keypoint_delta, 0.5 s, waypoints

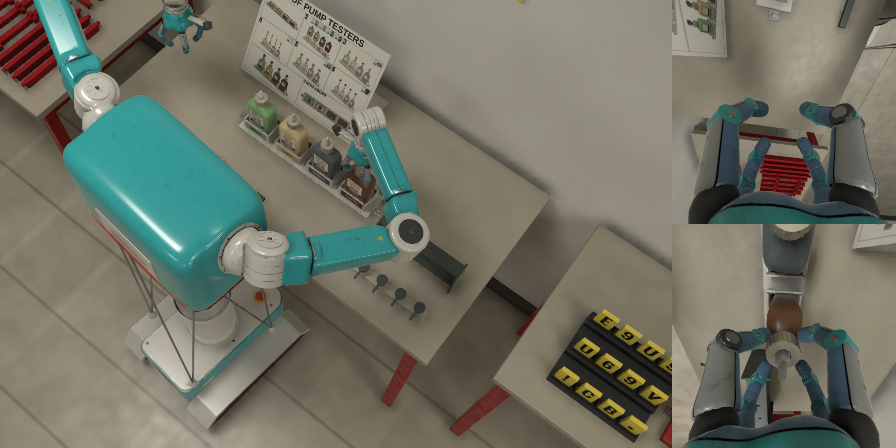R 141 1637 925, 1 100 0, 99 -1 17, 44, tips 0 -28 123, 28 0 123, 0 29 123, -28 0 123. L -333 1519 1231, -1 100 0, 29 0 -96, 50, tips 0 31 123, 31 0 123, 0 -32 123, -32 0 123. Base. Camera 1796, 4 91 42, 100 -4 0

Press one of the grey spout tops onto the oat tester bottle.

R507439468495500500504500501t500500500i500500500m500500500r500500500 L500500500t500500500i500500500m500501500r499500500 B500500500
